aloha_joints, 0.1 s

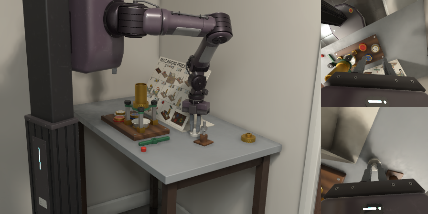R joints 86 36 -123 89 -54 -3 128, 472 -207 34, 0 0 -100, 26 -97 0, 17. L joints 120 50 -123 126 -72 11 -64, 387 200 243, -1 0 -100, 72 70 -1, 47. Torso joints 755. Base. Camera -910 -1163 630, 74 61 -29, 64 -76 2
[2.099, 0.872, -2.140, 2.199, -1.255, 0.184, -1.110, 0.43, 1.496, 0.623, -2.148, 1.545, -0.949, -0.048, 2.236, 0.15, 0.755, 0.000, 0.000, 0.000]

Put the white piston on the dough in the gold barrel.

[2.104, 0.874, -2.138, 2.201, -1.258, 0.187, -1.109, 0.43, 1.542, 0.637, -2.166, 1.587, -0.952, -0.036, 2.250, 0.00, 0.754, 0.000, 0.000, 0.000]
